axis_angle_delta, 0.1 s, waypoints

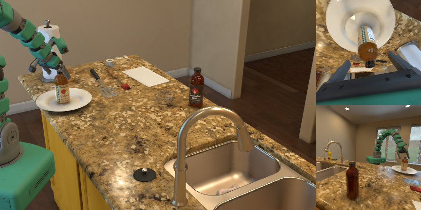R 599 37 160, 52 -13 -85, 25 97 1, 110. Camera -1020 -875 883, 87 23 -44, 26 -97 1

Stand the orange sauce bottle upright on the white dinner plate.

position: -3.6 0.7 6.1; rotation: -0.10 0.99 -0.04 0.1
